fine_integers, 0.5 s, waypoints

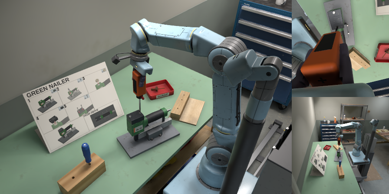R 448 84 366, 4 19 -98, 96 -26 -1, 41. Base. Camera -189 726 1016, 52 -57 -64, -74 -67 0
44768,8380,36639,-23927,-18235,-2287,4126,0,0,0

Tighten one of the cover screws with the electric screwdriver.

44778,8399,35955,-23983,-18138,-2158,3171,1,-4,0
